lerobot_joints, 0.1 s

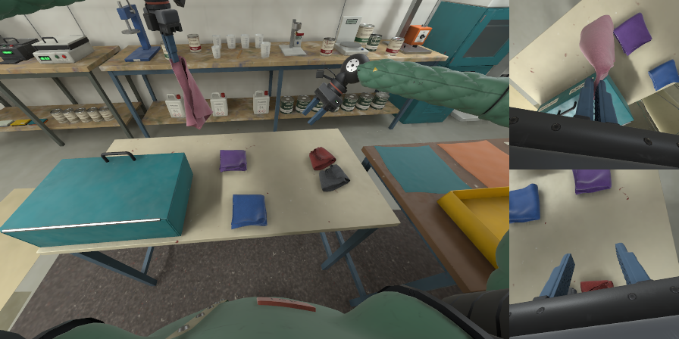R joints 92 63 -93 105 -61 66 -57, 746 -277 237, -3 58 -82, 100 5 0, 59. L joints 112 40 -97 92 106 -97 5, 821 200 435, 0 0 -100, -72 -69 0, 4. Torso joints 687. Base. Head -5 48. Camera 136 -8 627, 66 -6 -75, -9 -100 0
{"right_j1.pos": 91.9, "right_j2.pos": 62.6, "right_j3.pos": -93.4, "right_j4.pos": 105.1, "right_j5.pos": -60.9, "right_j6.pos": 66.5, "right_j7.pos": -57.0, "right_grip.pos": 54, "left_j1.pos": 111.7, "left_j2.pos": 40.3, "left_j3.pos": -96.8, "left_j4.pos": 91.5, "left_j5.pos": 106.3, "left_j6.pos": -96.9, "left_j7.pos": 4.8, "left_grip.pos": 4, "t1.pos": 687.3, "forward.pos": 0.0, "left.pos": 0.0, "turn_left.pos": 0.0, "pan.pos": -4.9, "tilt.pos": 48.0}

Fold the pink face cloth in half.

{"right_j1.pos": 91.1, "right_j2.pos": 63.2, "right_j3.pos": -92.5, "right_j4.pos": 104.4, "right_j5.pos": -58.6, "right_j6.pos": 66.3, "right_j7.pos": -59.3, "right_grip.pos": 54, "left_j1.pos": 111.6, "left_j2.pos": 37.6, "left_j3.pos": -96.2, "left_j4.pos": 91.7, "left_j5.pos": 107.2, "left_j6.pos": -96.3, "left_j7.pos": -0.5, "left_grip.pos": 0, "t1.pos": 686.3, "forward.pos": 0.0, "left.pos": 0.0, "turn_left.pos": 0.0, "pan.pos": -4.9, "tilt.pos": 48.0}
